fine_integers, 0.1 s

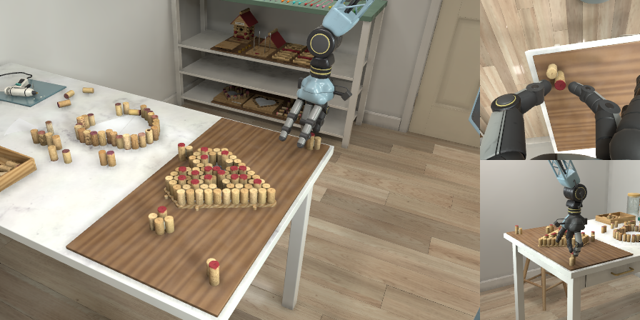R 412 -560 80, 1 2 -100, 52 85 3, 29, tips 0 -27 176, 30 124 157, 0 25 178, -30 124 157. Camera 534 640 722, 7 -84 -54, -99 -10 2
41210,-55987,7998,8560,30173,391,2895,0,-2731,17571,3034,12422,15708,0,2494,17804,-3034,12450,15689

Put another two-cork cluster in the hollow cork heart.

41150,-55934,7473,8552,30163,375,1943,0,-2237,17571,3034,12431,15698,0,2024,17806,-3034,12362,15771
